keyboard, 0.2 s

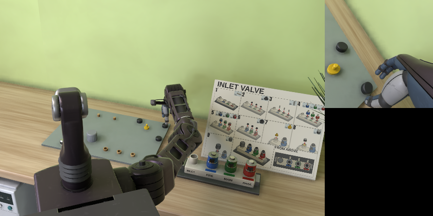R 54 826 1311, 1 100 0, -10 0 100, 45, tips 13 11 105, 20 68 105, 5 68 106, -8 34 55, -18 33 50. Base. Camera 877, 2 51 86, 100 -5 0

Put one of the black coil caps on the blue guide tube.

> f14 x7 thumb 1 4 -1 index 0 -2 0 middle 0 -3 -1
